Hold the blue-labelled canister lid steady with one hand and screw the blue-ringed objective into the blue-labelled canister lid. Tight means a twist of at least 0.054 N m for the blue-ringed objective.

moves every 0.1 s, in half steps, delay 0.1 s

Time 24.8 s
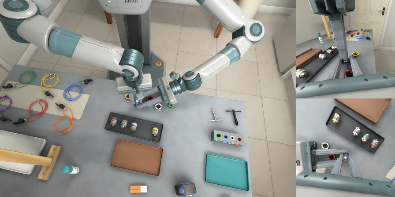C564 R487669331499600500400499493023e408582356 L486675331409533474472500596034e612634401

R499496504500642500500
R499494504500642500500
R499496504500640498500
R501496504500640498500
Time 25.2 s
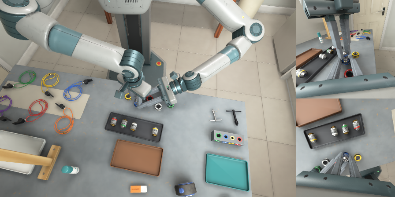C564 R487669331499600501427499568023e410579357 L487674331409532474472500596034e612634401

R500496502500640498500e509480502
R500496502500642498500
R500494502500642498500
R500496502500642500500
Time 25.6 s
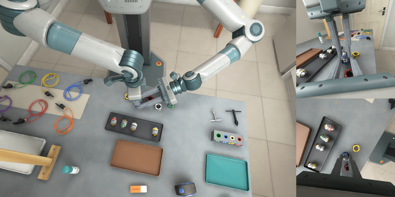C564 R487669331500600501499499600023e410575357 L487674331409532473472500596034e612634401

R500496502500640500500
R500496502500640500500e516470507
R500496502498640498500
R498494500498642500500
